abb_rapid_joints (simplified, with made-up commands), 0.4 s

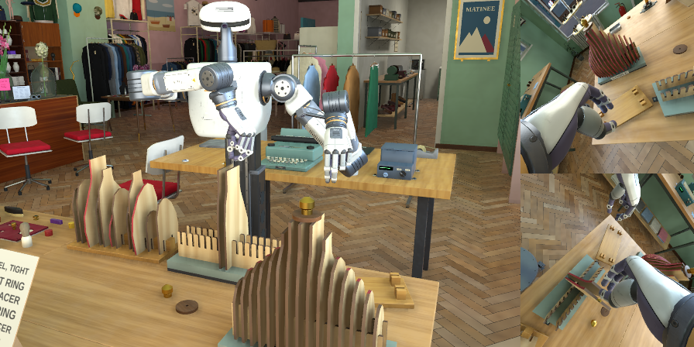R joints 95 -9 -85 61 98 -78 -20, 514 181 356, 0 -30 -95, 1 95 -30, 3, tips 16 38 124, 21 57 123, 4 55 122, -10 40 67, -22 39 60. L joints 4 43 26 125 44 -100 14, 440 440 293, 0 0 -100, -98 -17 0, 23, tips 15 -28 124, 23 -66 126, 6 -66 125, -10 -40 66, -21 -39 59. Torso joints 768. Base. Camera 1703 600 637, -93 -27 -26, -28 96 -1
T_ROB_R: MoveAbsJ [94.9,-9.0,-84.8,60.8,98.4,-77.8,-20.0], v10, fine, tool0;
T_ROB_R: g_MoveTo 3.4;
T_ROB_R: Set_thumb [16.4,37.9,124.3];
T_ROB_R: Set_index [21.1,57.5,123.2];
T_ROB_R: Set_middle [3.9,55.1,121.6];
T_ROB_R: Set_ring [-9.8,40.2,66.5];
T_ROB_R: Set_little [-21.7,39.2,59.9];
T_ROB_L: MoveAbsJ [3.9,42.9,26.2,125.2,43.7,-100.3,14.5], v10, fine, tool0;
T_ROB_L: g_MoveTo 22.7;
T_ROB_L: Set_thumb [14.8,-28.0,124.5];
T_ROB_L: Set_index [23.4,-65.6,125.7];
T_ROB_L: Set_middle [6.1,-65.7,125.1];
T_ROB_L: Set_ring [-10.0,-40.2,65.9];
T_ROB_L: Set_little [-21.3,-39.3,59.1];
Set_torso [767.6];
Set_base [0.0,0.0,0.0];

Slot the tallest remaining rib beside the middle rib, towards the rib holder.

T_ROB_R: MoveAbsJ [101.8,-1.8,-85.7,70.7,101.2,-77.1,-3.9], v150, fine, tool0;
T_ROB_R: g_MoveTo 9.9;
T_ROB_R: Set_thumb [15.4,34.3,124.2];
T_ROB_R: Set_index [23.2,58.8,125.4];
T_ROB_R: Set_middle [6.3,59.6,125.2];
T_ROB_R: Set_ring [-9.8,40.2,66.6];
T_ROB_R: Set_little [-21.3,39.5,59.2];
T_ROB_L: MoveAbsJ [3.9,42.9,26.1,125.3,43.7,-100.5,14.6], v10, fine, tool0;
T_ROB_L: g_MoveTo 22.9;
T_ROB_L: Set_thumb [14.8,-27.0,124.6];
T_ROB_L: Set_index [22.7,-65.7,125.7];
T_ROB_L: Set_middle [6.1,-65.8,125.0];
T_ROB_L: Set_ring [-10.5,-39.8,66.7];
T_ROB_L: Set_little [-21.1,-39.3,59.0];
